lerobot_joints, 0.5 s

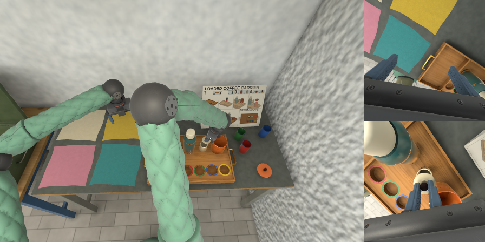R joints 145 -2 132 123 -124 -48 -133, 555 -558 984, 14 15 -98, 73 -68 0, 16. L joints 105 13 -86 90 104 -98 78, 737 -146 1127, 0 0 -100, 0 -100 0, 110. Torso joints 574. Base. Camera 120 -213 1902, 53 -22 -82, -34 -94 3
{"right_j1.pos": 145.0, "right_j2.pos": -1.6, "right_j3.pos": 132.5, "right_j4.pos": 122.6, "right_j5.pos": -123.9, "right_j6.pos": -48.1, "right_j7.pos": -132.7, "right_grip.pos": 15, "left_j1.pos": 105.0, "left_j2.pos": 13.3, "left_j3.pos": -85.5, "left_j4.pos": 89.5, "left_j5.pos": 104.2, "left_j6.pos": -97.8, "left_j7.pos": 77.8, "left_grip.pos": 100, "t1.pos": 573.7, "forward.pos": 0.0, "left.pos": 0.0, "turn_left.pos": 0.0}

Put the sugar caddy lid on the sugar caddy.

{"right_j1.pos": 143.0, "right_j2.pos": 0.1, "right_j3.pos": 134.8, "right_j4.pos": 123.1, "right_j5.pos": -120.7, "right_j6.pos": -44.9, "right_j7.pos": -135.0, "right_grip.pos": 0, "left_j1.pos": 105.0, "left_j2.pos": 13.3, "left_j3.pos": -85.5, "left_j4.pos": 89.6, "left_j5.pos": 104.2, "left_j6.pos": -97.8, "left_j7.pos": 77.8, "left_grip.pos": 100, "t1.pos": 573.8, "forward.pos": 0.0, "left.pos": 0.1, "turn_left.pos": 0.0}
